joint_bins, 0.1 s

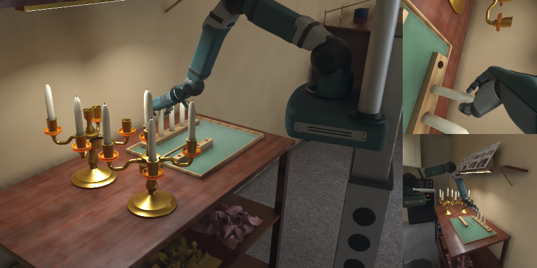R joints 13 60 98 -34 -60, 696 -175 888, 37 -62 -69, 86 51 0, 16, tips 15 25 124, 15 69 126, 6 44 74. Torso joints 735. Base. Camera -34 1277 1503, 33 -86 -40, -93 -36 2

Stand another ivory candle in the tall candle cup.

128 128 128 128 128 21 128 128 128 128 127 128 128 128 128 128 128 128 128
